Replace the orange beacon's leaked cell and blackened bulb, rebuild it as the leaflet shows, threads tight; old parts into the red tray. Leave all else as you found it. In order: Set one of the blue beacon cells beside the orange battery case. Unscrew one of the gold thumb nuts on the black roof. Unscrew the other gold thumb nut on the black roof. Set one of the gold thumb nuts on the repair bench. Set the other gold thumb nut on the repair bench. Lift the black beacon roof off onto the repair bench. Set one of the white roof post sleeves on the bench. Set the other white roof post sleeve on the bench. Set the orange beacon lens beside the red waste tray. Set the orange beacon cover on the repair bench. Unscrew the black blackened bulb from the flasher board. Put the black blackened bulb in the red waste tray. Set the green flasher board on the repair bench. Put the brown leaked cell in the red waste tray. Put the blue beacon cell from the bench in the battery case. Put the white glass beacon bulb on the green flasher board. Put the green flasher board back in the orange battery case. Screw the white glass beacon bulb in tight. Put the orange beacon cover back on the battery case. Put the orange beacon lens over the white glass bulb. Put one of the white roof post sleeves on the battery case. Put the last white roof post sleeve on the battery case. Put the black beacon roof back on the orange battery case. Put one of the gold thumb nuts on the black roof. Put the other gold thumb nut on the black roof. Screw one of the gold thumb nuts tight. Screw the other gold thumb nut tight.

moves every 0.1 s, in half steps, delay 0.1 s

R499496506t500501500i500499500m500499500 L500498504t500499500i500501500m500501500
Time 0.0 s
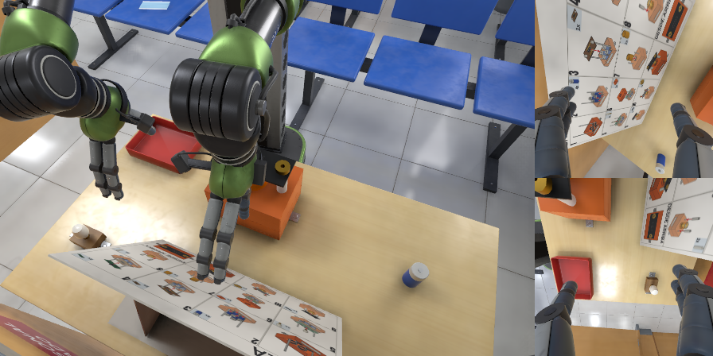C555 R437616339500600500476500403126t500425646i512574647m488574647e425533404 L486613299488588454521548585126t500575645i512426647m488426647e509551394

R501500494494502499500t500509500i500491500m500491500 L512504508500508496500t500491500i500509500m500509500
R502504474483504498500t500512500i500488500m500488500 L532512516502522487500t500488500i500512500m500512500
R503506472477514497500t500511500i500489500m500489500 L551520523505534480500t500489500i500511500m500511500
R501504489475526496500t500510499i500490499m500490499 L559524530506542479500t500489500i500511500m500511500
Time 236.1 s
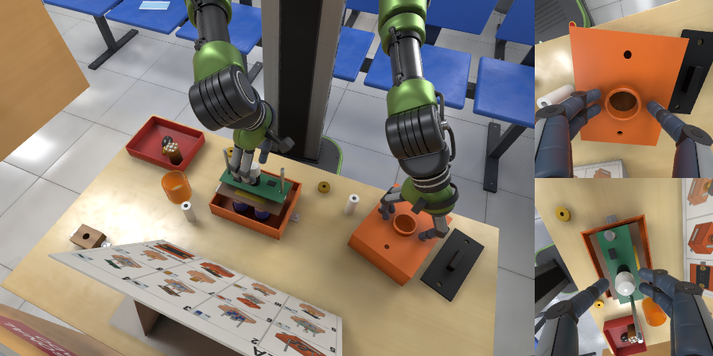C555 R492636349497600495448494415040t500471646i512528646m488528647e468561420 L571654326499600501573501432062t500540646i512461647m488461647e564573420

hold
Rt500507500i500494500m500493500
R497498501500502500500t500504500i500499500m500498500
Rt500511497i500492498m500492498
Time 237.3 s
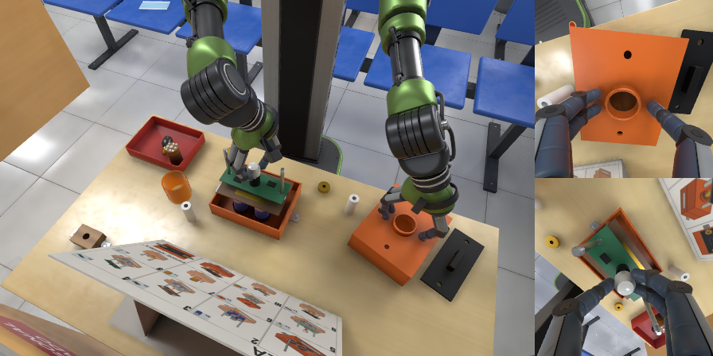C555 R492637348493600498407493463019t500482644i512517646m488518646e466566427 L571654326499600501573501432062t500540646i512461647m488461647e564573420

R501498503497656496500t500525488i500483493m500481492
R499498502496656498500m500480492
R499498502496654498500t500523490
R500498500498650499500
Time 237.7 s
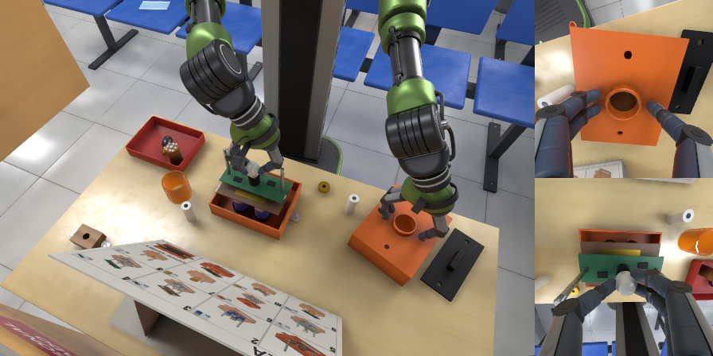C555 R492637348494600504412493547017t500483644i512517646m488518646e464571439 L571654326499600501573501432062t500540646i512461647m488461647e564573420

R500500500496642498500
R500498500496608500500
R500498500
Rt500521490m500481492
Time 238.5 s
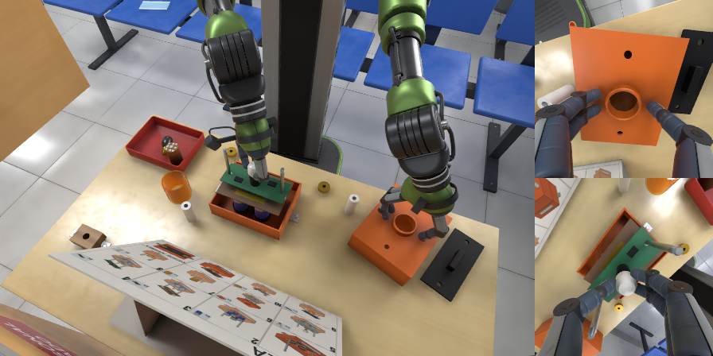C555 R492637348498600505462495592018t500483644i512518646m488519646e465572445 L571654326499600501573501432062t500540646i512461647m488461647e564573420

Rt500509497i500494498m500492497
Rt500502500i500499500m500498500
R498498504500498500500t500499500i500501500m500501500
R499498502500494500500t500498500i500502500m500502500
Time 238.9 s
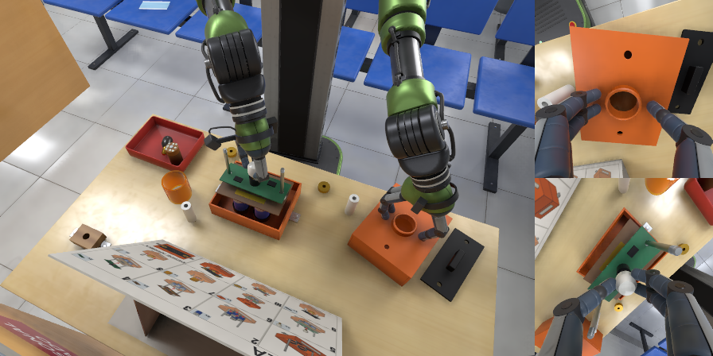C555 R492637348498600505461494592021t500481645i512519646m488520647e465572445 L571654326499600501573501432062t500540646i512461647m488461647e564573420

R501498503500476500500t500497500i500503500m500503500
R500498504502438501500t500494500i500507500m500506500
R500498504502400501500t500491500i500508500m500507500
R501498503500370500500
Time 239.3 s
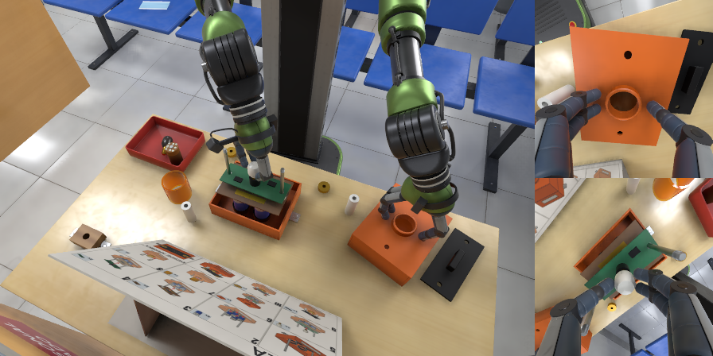C555 R492637349495600505438493578032t500476645i512524646m488525647e465572444 L571654326499600501573501432062t500540646i512461647m488461647e564573420

R502498501499354497500t500496501m500503500
R502498501499348497500t500498501
R504498504502344496500
R505498503501344498500
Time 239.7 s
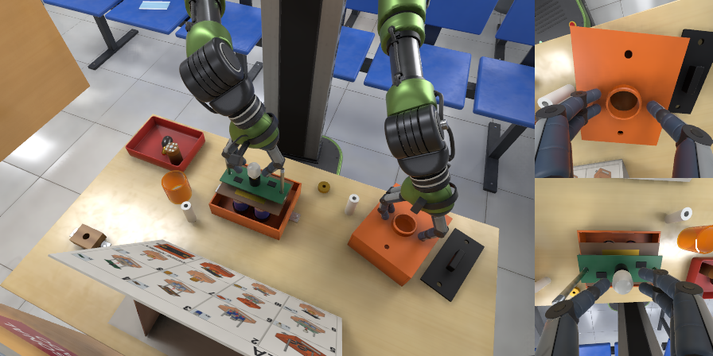C555 R492637349493600500400493497039t500471646i512528646m488528647e464569435 L570654326499600501573501432062t500540646i512461647m488461647e564573420

R503496504501344498500
R500496504503344499500
R497496505503356499500
R499496506503398499500
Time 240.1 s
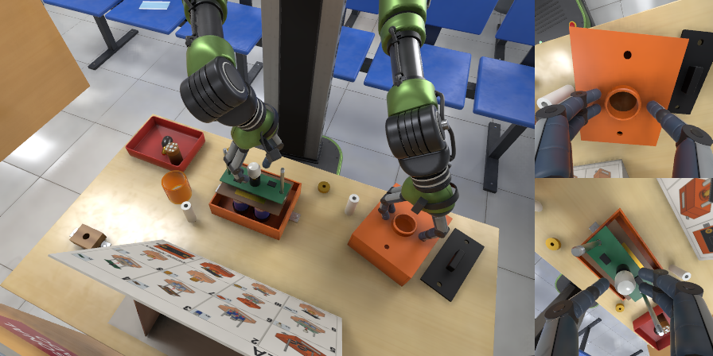C555 R492637349496600495435493424040t500471646i512528646m488528647e467563423 L571654326499600501573501432062t500540646i512461647m488461647e564573420

R500496504503444499500
hold
hold
hold
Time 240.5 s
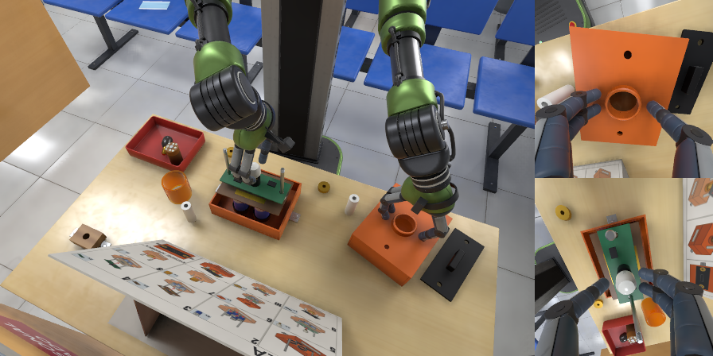C555 R492636349497600495448494415040t500471646i512528646m488528647e468561420 L571654326499600501573501432062t500540646i512461647m488461647e564573420

Rt500501500m500499500
R497500501t500510500i500491501m500490500
R497500501500502500500t500505499i500498500m500497499
Rt500517494i500487497m500487496
Rt500505500i500495500m500495500
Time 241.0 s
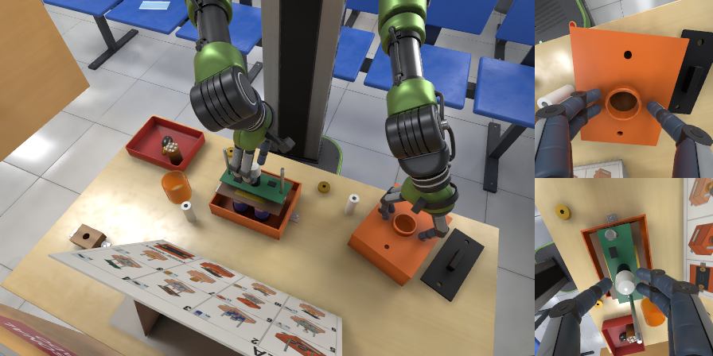C555 R492637349497600495448494415028t500478645i512524647m488523646e468561420 L571654326499600501573501432062t500540646i512461647m488461647e564573420

R498498504500504500500m500497501
R498500504500514500500t500504499i500496499m500496499
R499502502499554502500t500521490i500484494m500484494
R500502500499598502500t500531482i500476489m500476489
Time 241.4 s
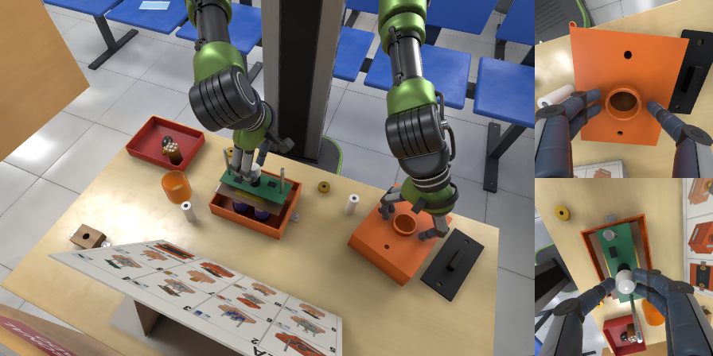C555 R492636349497600495444494417020t500482645i512519646m488519646e468562421 L571654326499600501573501432062t500540646i512461647m488461647e564573420

R500500500500632500500t500526485i500479491m500479491
R499500502498648499500t500526486i500477490m500476490
R499500502499654497500i500476490
R499500502498656499500t500526486i500475489
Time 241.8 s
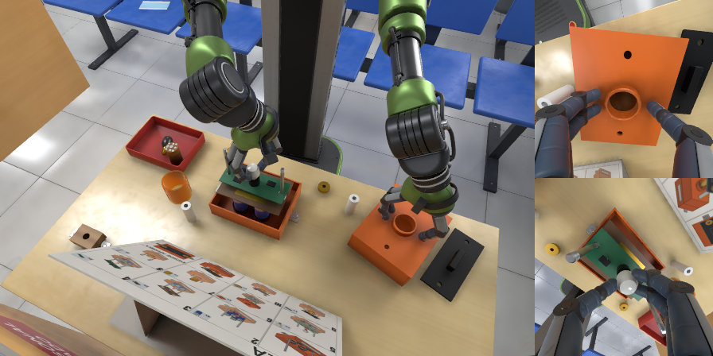C555 R492637348493600499404493473017t500485643i512519646m488519646e465567430 L571654326499600501573501432062t500540646i512461647m488461647e564573420

R499500502498656499500
R499500502496654498500
R499500502496650498500
R498502499496644498500i500476490
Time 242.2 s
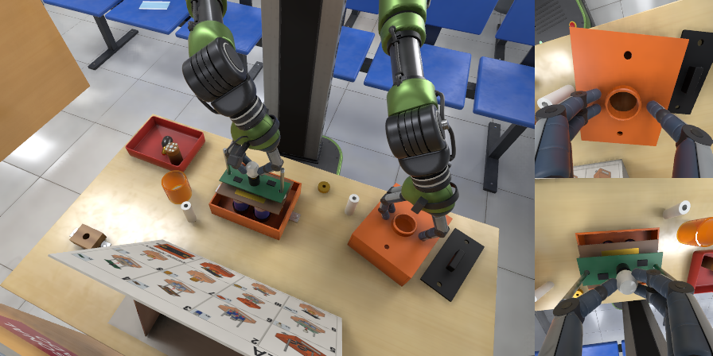C555 R492637348494600504417493555017t500485643i512519646m488518646e464571441 L571654326499600501573501432062t500540646i512461647m488461647e564573420

R500500500496608500500
R500500500496564500500
hold
hold
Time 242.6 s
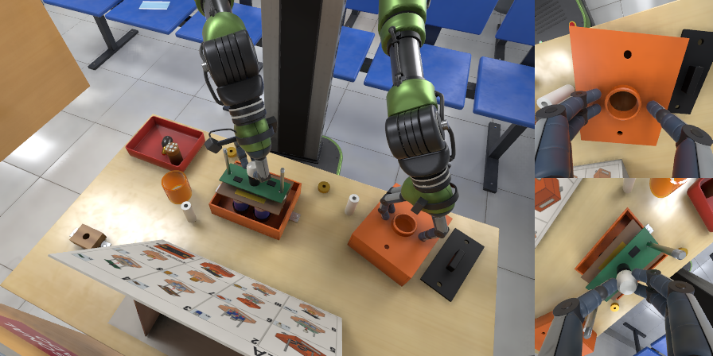C555 R492637348498600506460494591017t500485643i512519646m488519646e465572445 L571654326499600501573501432062t500540646i512461647m488461647e564573420

hold
hold
Rt500516493i500485495m500486495
R498498504500498500500t500503499i500497499m500497499
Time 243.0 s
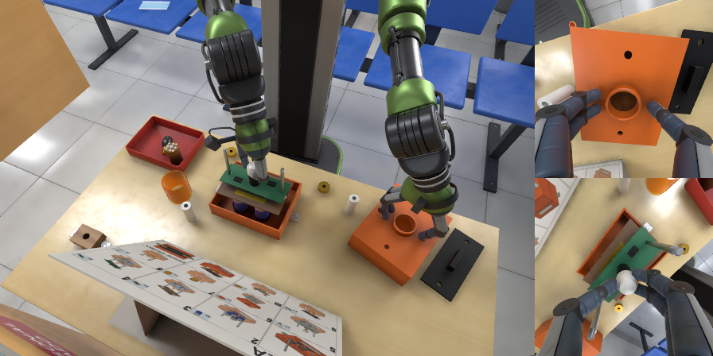C555 R492637348498600505462494592017t500484643i512519646m488519646e465572445 L571654326499600501573501432062t500540646i512461647m488461647e564573420

R498498504500496500500t500499500i500501500m500501500
R498498504500486500500t500498500i500503500m500503500
R500498504500450500500t500497500i500503500m500503500
R500498504500410500500t500494500i500506500m500506500
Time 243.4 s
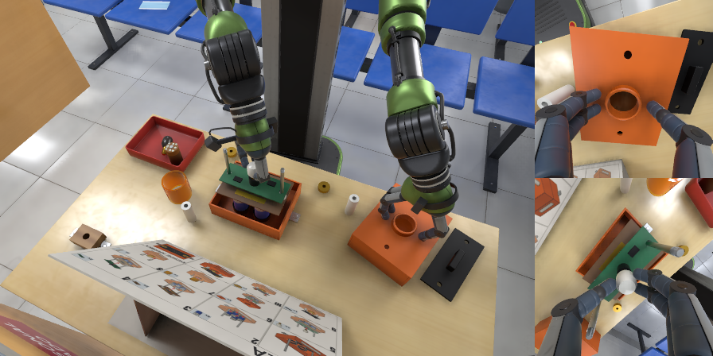C555 R492637348496600505449493586024t500480643i512522646m488522646e465572445 L571654326499600501573501432062t500540646i512461647m488461647e564573420

R501498503500376500500t500491501i500506500m500507500
R502498501501358498500
R502498501499350497500t500495501
R502498501500346496500t500497501
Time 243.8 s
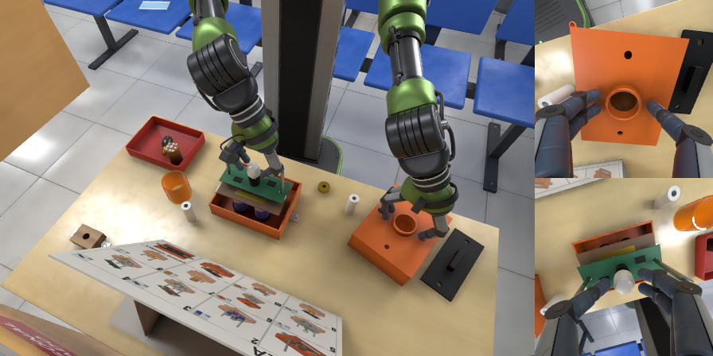C555 R491636348493600502407493536036t500474644i512527646m488528646e464570438 L570654326499600501573501432062t500540646i512461647m488461647e564573420

R506500505501344498500
R504496504501344498500
R502496505503344499500m500500501
R499496506503348499500
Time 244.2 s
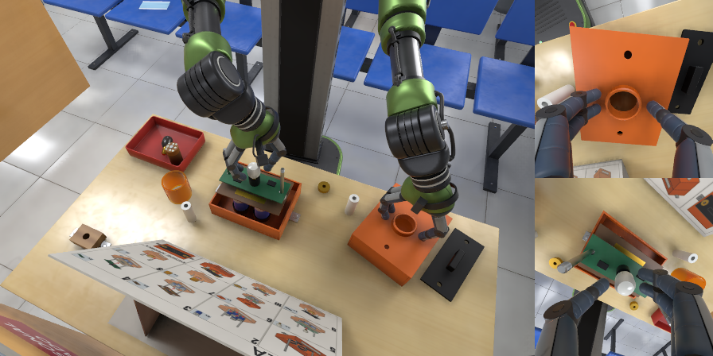C555 R492637349495600496418493443040t500471645i512527646m488529646e466565427 L571654326499600501573501432062t500540646i512461647m488461647e564573420

R497496505503384499500
R500496504503430499500
hold
hold
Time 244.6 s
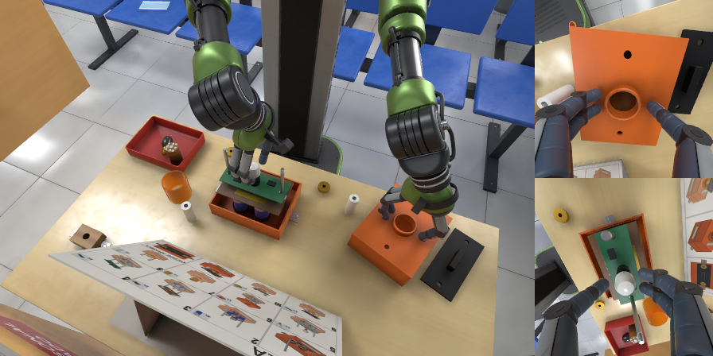C555 R492637349497600495447494415040t500471645i512527646m488528647e468561420 L571654326499600501573501432062t500540646i512461647m488461647e564573420

hold
hold
R497500501t500506500i500494500m500492499
Rt500511500i500489500m500487499
R496500503499502502500t500511501m500488500
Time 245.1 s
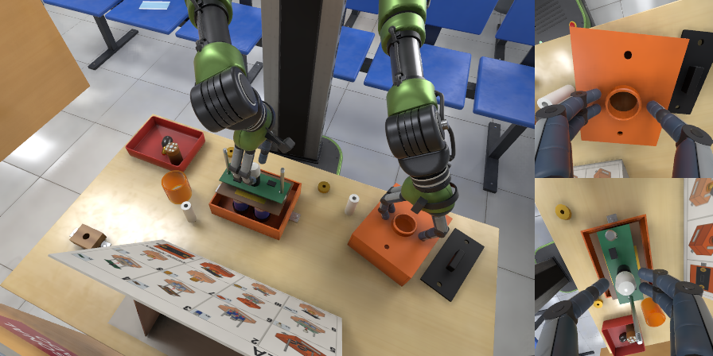C555 R492637349497600495448494415035t500473645i512525646m488525647e468561419 L571654326499600501573501432062t500540646i512461647m488461647e564573420

Rt500509497i500494498m500493498
R498498504500504500500t500521490i500484494m500483493
R499500502500510500500t500533480i500475488m500473486
R499500502500528500500t500531482m500472487
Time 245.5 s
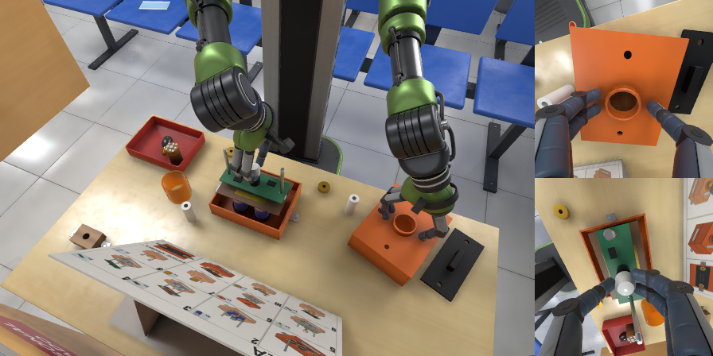C555 R492637349496600495447494415018t500483644i512517645m488519646e468561420 L571654326499600501573501432062t500540646i512461647m488461647e564573420

R499500502500546500500t500525487i500480492m500475489
R499498502500562500500t500522490i500482493m500476490
R499498502498568499500
R501498503498570499500
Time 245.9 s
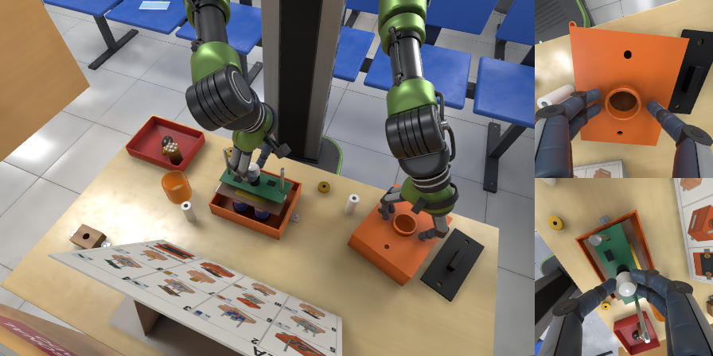C555 R492637348495600496427494431017t500483643i512516645m488519646e467563423 L571654326499600501573501432062t500540646i512461647m488461647e564573420

R501498503498570499500t500525488i500480492m500475489
R501500503500570500500t500523489i500482493m500476490
R499498502498570499500
R499498502498570499500
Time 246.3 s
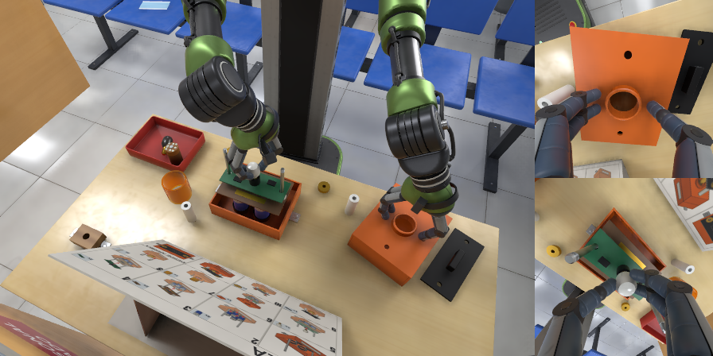C555 R492637348493600499405493469017t500483643i512516645m488519646e465566428 L571654326499600501573501432062t500540646i512461647m488461647e564573420

R499498502498570499500
R499500502499570497500
R499500502499570497500
R499500502498570499500t500524488i500481492m500475489
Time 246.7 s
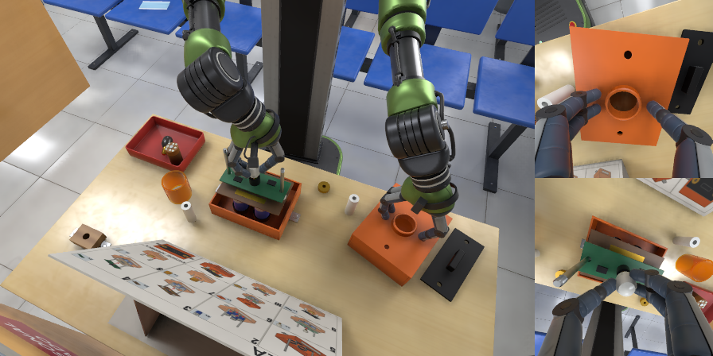C555 R492637348494600501400494503017t500483643i512516645m488519646e464569434 L571654326499600501573501432062t500540646i512461647m488461647e564573420

R499498502498568499500t500522490i500482493m500477490
R499498502500568500500
R501498503500570500500
R500498500500570500500t500524488i500481492m500475489
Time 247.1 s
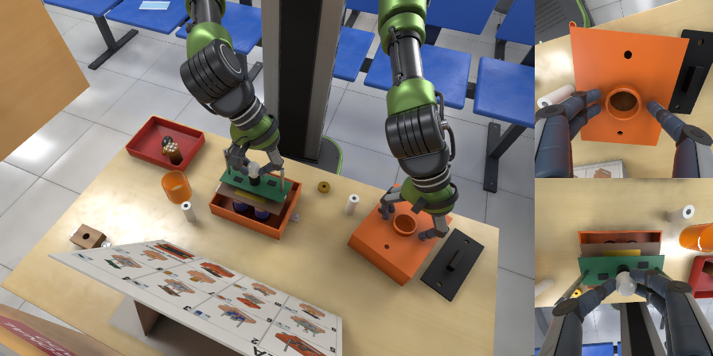C555 R492637348495600503409494541017t500483643i512516645m488519646e464571439 L571654326499600501573501432062t500540646i512461647m488461647e564573420

R500500500499568502500t500527486i500479491m500472487
R500500500497556501500t500530483i500476489m500470485
R501498503498542499500t500530484
R501498503498530499500t500524488i500481492m500475489
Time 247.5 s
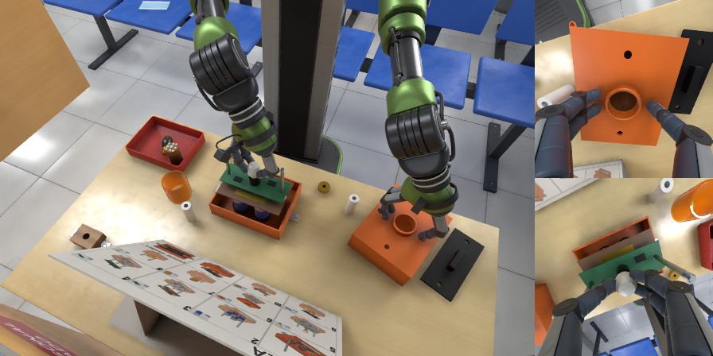C555 R492637348496600504431494572016t500483643i512516645m488518646e464572443 L571654326499600501573501432062t500540646i512461647m488461647e564573420

R498498504500524500500t500521490i500484493m500477490
R499498502500522500500
R499498502500526500500
R499498502500538500500
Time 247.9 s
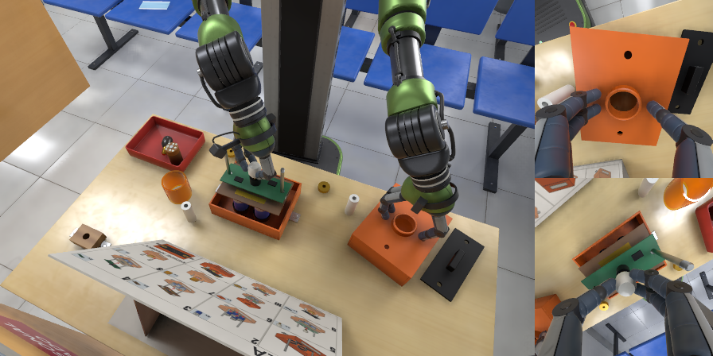C555 R492637348496600505440494580017t500483643i512516645m488518646e465572444 L571654326499600501573501432062t500540646i512461647m488461647e564573420

R499498502500548500500
R499498502498540499500
R499498502497526501500
Rt500525488i500480492m500474488
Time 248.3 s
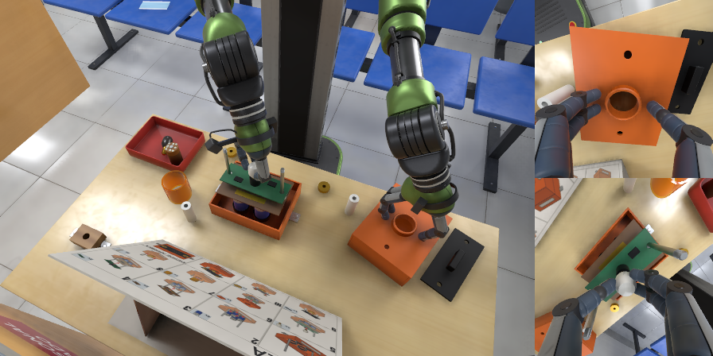C555 R492637348498600505459494591017t500483643i512516645m488518646e465572445 L571654326499600501573501432062t500540646i512461647m488461647e564573420

Rt500529485i500478490m500471486
R499498502500500500500t500532482i500475488m500468484
hold
Rt500531483
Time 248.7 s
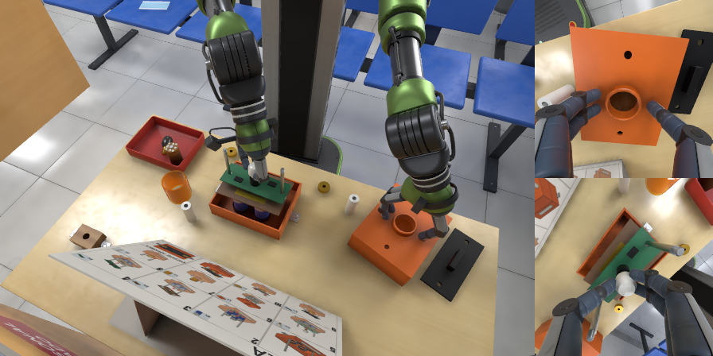C555 R492637348497600505461494592016t500483643i512515645m488518646e465572445 L571654326499600501573501432062t500540646i512461647m488461647e564573420

Ri500476489m500469484
Rt500516493i500487495m500483493 L499498502
Rt500501500i500499500m500499500
R498498504500498500500t500499500i500501500m500501500
R498498504500494500500t500498500i500503500m500503500
R500498504500472500500t500497500i500504500m500503500
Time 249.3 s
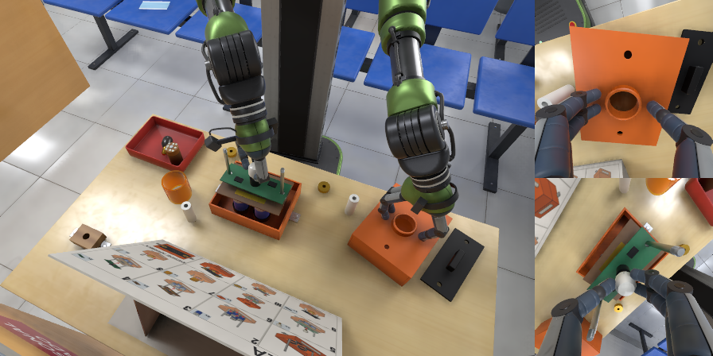C555 R492637348497600505459494591022t500480644i512518645m488521646e465572445 L571654326499600501573501432062t500540646i512461647m488461647e564573420

R500498504502438501500t500493500i500508500m500507500
R500498504502404501500t500491501i500509501m500507500
R501498503501384498500
R502498501499376497500t500496501
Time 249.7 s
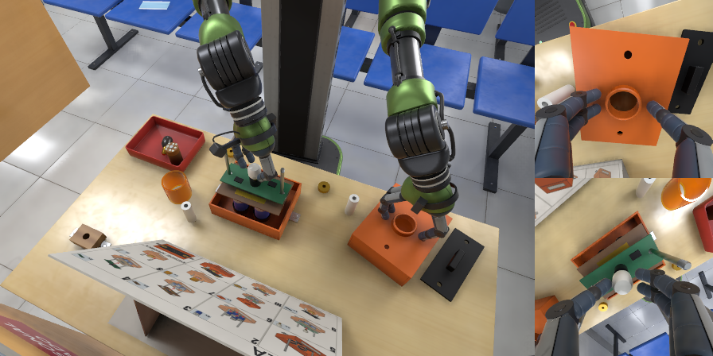C555 R492637349494600504420493560038t500472645i512526646m488528646e464571442 L571654326499600501573501432062t500540646i512461647m488461647e564573420

R502498501499374497500m500501500
R504498502499396497500
R506500505501432498500
hold
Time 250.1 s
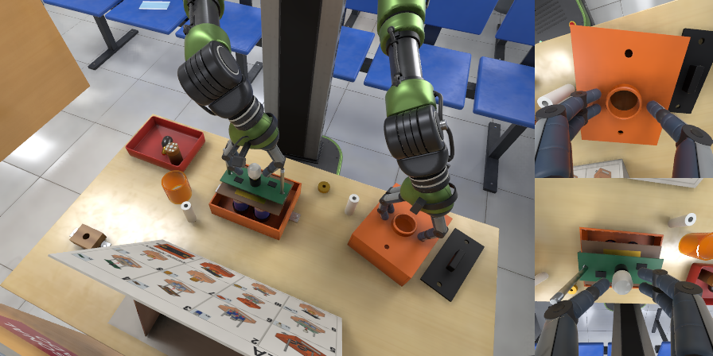C555 R492637348494600500401494514039t500471645i512527646m488528646e464569436 L570654326499600501573501432062t500540646i512461647m488461647e564573420

hold
R499498502500496500500
hold
hold
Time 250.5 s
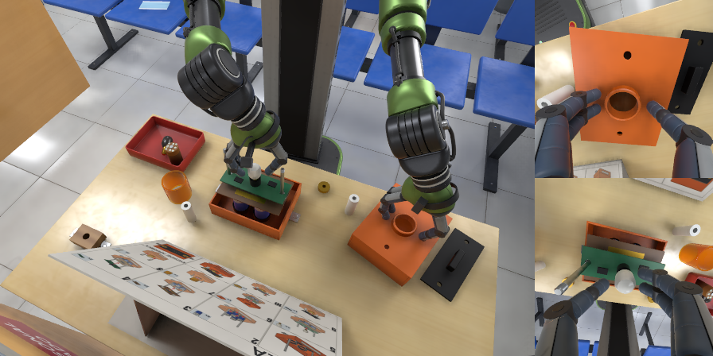C555 R492637348494600500401494508039t500471645i512527646m488528646e464569434 L571654326499600501573501432062t500540646i512461647m488461647e564573420

Rt500504500i500497500m500496500
R498500504500502500500t500511500i500489500m500488500
Rt500511500
R498500504500504500500t500504499i500497499m500497499
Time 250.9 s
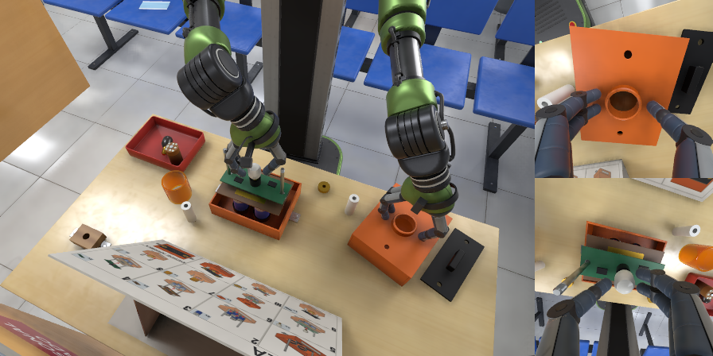C555 R492637348494600501401494509024t500479645i512520646m488520647e464569435 L571654326499600501573501432062t500540646i512461647m488461647e564573420

R499498502500504500500t500516494i500488496m500488496
R499500502500510500500t500527486i500479491m500480491
R499498502500524500500t500534480i500472487m500473487
R499500502500542500500t500533480i500471486m500473487
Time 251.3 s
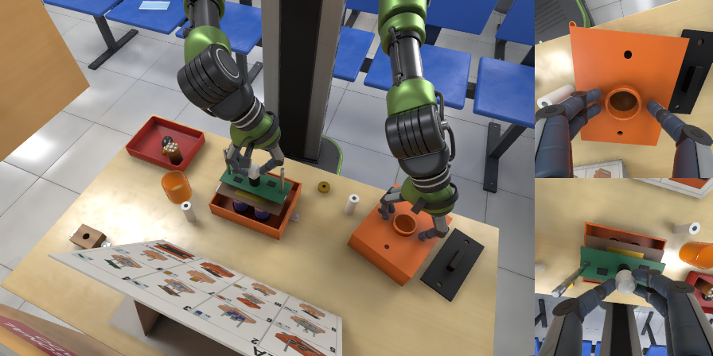C555 R492637348494600501402494517017t500484643i512519645m488517645e464569435 L571654326499600501573501432062t500540646i512461647m488461647e564573420

R499498502500554500500i500470485m500472486
R499498502498560499500i500469486
R499498502498562499500
R499498502500496500500
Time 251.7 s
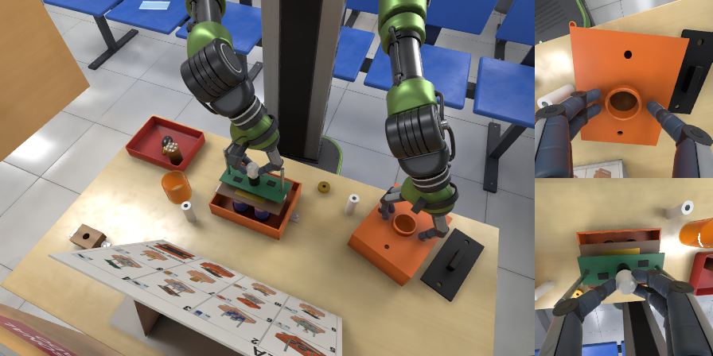C555 R492637349495600503410494543016t500484643i512518645m488517645e464571440 L571654326499600501573501432062t500540646i512461647m488461647e564573420

hold
hold
hold
hold
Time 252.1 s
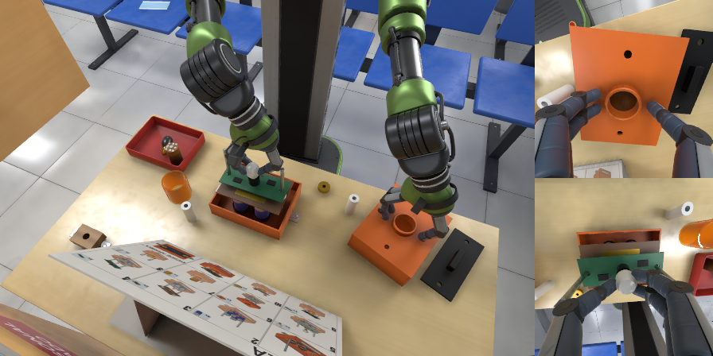C555 R492637348495600503406494534016t500484643i512519646m488516645e464570438 L571654326499600501573501432062t500540646i512461647m488461647e564573420

Rt500528485i500473488m500476489 Lt500497500i500503500m500503500
Rt500512495i500488496m500489496 L499498502t500489500i500511500m500511500
Rt500499500i500501500m500501500 L500498500t500488500i500512500m500512500
R499494502t500498500i500502500m500502500 Lt500495500i500503500m500503500
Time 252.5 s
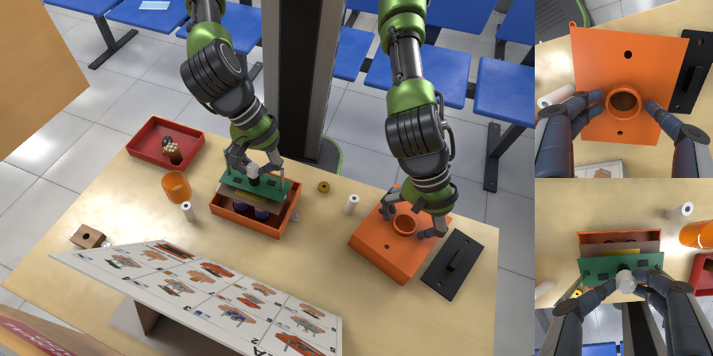C555 R492637349494600503406494534018t500483643i512519646m488517645e464570438 L571654326499600501573501432047t500533646i512468647m488468647e564573420

R499468502t500498500i500503500m500503500 Lt500489497i500509498m500509498
R499434502t500497500i500503500m500504500 Lt500475491i500520494m500520494
R496404503t500488501i500511500m500512500 Lt500462482i500532488m500531489
R484392505t500478502i500519501m500520501 L499492502t500462481i500533487m500532488
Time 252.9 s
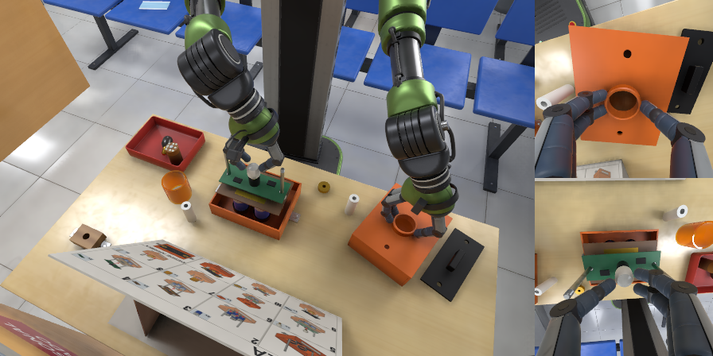C555 R492627348495600502406494534034t500475644i512526646m488525646e464570439 L571655326499600501573502432040t500528644i512470646m488471646e564573420

R441416510t500477502i500520501m500522501 L496464504500502500500t500462481i500534487m500532488
R393452517499500497500i500515500 L487432507500506500500t500463482
R356494524 L468394511498514499500i500535487
R342522525499500497500t500497500 L446372518498522499500
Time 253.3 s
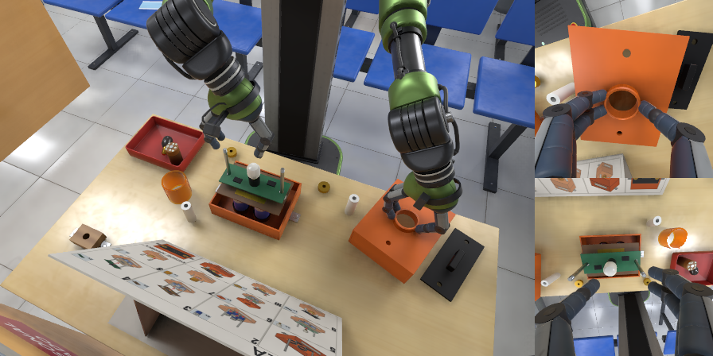C555 R475619351496600502406495534071t500456646i512544647m488543647e460571441 L568644326499600500570501429040t500528644i512470646m488471646e564574423

R351558523499500497500 L426362523500532500500
R368592521 L411364529500538500500
R388620517499500497500 L401370531500544500500
R403630514 L395376534500548500500
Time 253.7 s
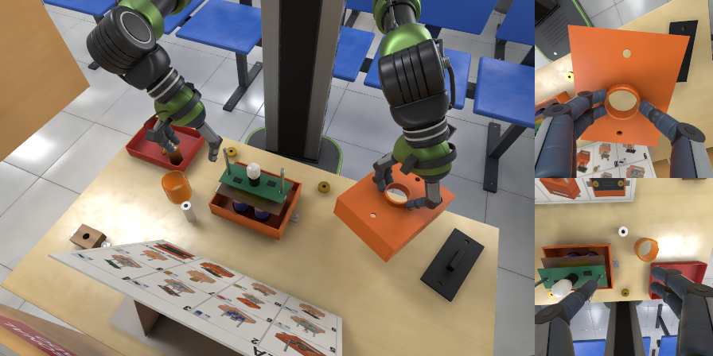C555 R454634353498600502406497534072t500455646i512545647m488544647e455572444 L554622330500600500554500416040t500528644i512470646m488471646e563575429

R419620513 L388384535502552501500
R436600512 L380394538502554501500t500464483
R459566511 L367416541502560501500
L355440543502564501500
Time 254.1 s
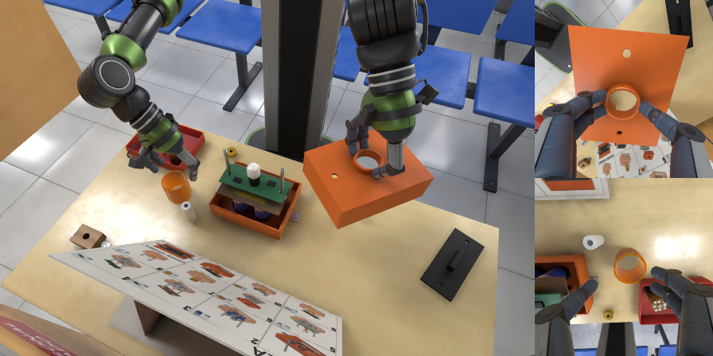C555 R444650355498600502406498534072t500455646i512545647m488544647e451571441 L534606336500600500526500403040t500528644i512470646m488471646e562575430

L347462546500568500500
L344474547500570500500
L341480548501572503500
L344486547501570503500
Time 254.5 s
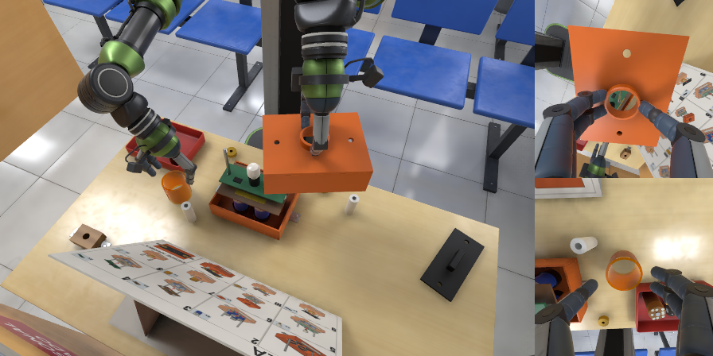C555 R444651355498600501406497534072t500455646i512545647m488544647e451571441 L513602342501600500492500400040t500528644i512470646m488471646e558574428

L362508542501562503500
L389534533500550500500
L428564522502532501500
L462584512
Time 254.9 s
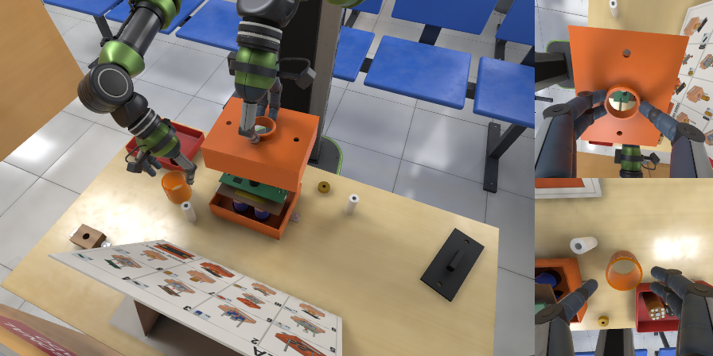C555 R444651355498600501406497534072t500455646i512545647m488544647e451571441 L493606348501600501463501407040t500528644i512470646m488471646e554574427

L487592504
L498588504
L501564503499500502500
L502536501
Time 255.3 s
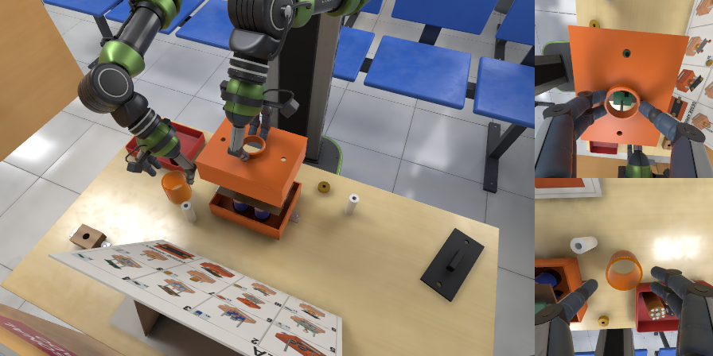C555 R444651355498600501406497534072t500455646i512545647m488544647e451571441 L491621348500600501461501408040t500528644i512470646m488471646e555574428

L502514501
hold
L501500503
hold
